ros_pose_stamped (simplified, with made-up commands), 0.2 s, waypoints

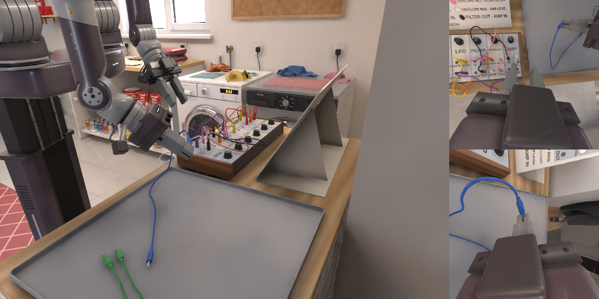R 464 -241 1005, 72 23 -65, 68 -11 72, 2. L 383 -37 1068, 52 -38 -76, -59 -81 0, 30. Base. Camera 655 -825 1286, -16 89 -42, 99 16 -3
right_pose: {position: {x: 0.4640, y: -0.2406, z: 1.0055}, orientation: {x: 0.647, y: 0.638, z: 0.370, w: 0.191}}
right_gripper: {position: 0.0020}
left_pose: {position: {x: 0.3831, y: -0.0366, z: 1.0684}, orientation: {x: 0.894, y: -0.289, z: 0.326, w: 0.106}}
left_gripper: {position: 0.0296}
base: {forward: 0.0000, left: 0.0000, turn_left: 0.000}

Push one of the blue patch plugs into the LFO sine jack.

right_pose: {position: {x: 0.4402, y: -0.2354, z: 1.0075}, orientation: {x: 0.702, y: 0.546, z: 0.448, w: 0.087}}
right_gripper: {position: 0.0000}
left_pose: {position: {x: 0.3768, y: -0.0725, z: 1.0721}, orientation: {x: 0.884, y: -0.320, z: 0.321, w: 0.117}}
base: {forward: -0.0001, left: 0.0001, turn_left: 0.000}
